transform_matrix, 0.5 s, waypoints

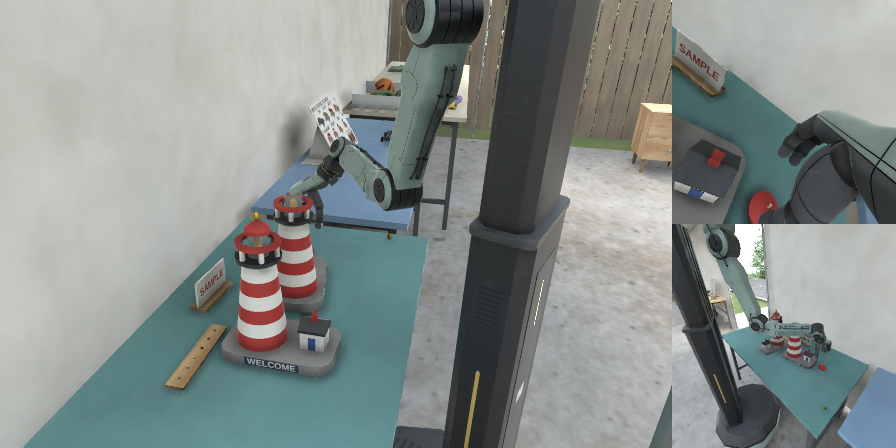R 572 -203 127, -1 1 -100, 93 38 0, 74, tips 19 10 149, 31 103 150, 8 103 150, -13 49 79. Base. Camera -344 964 810, 51 -75 -42, -82 -57 1
matrix: -0.376 0.926 -0.008 0.572 0.926 0.376 0.007 -0.203 0.009 -0.004 -1.000 0.127; gripper: 0.074; thumb: 0.019 0.010 0.149; index: 0.031 0.103 0.150; middle: 0.008 0.103 0.150; ring: -0.013 0.049 0.079
base: 0.000 0.000 0.000

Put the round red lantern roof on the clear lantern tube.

matrix: -0.367 0.930 0.000 0.588 0.930 0.367 -0.003 -0.229 -0.002 -0.001 -1.000 0.062; gripper: 0.075; thumb: 0.020 0.009 0.149; ring: -0.013 0.049 0.080
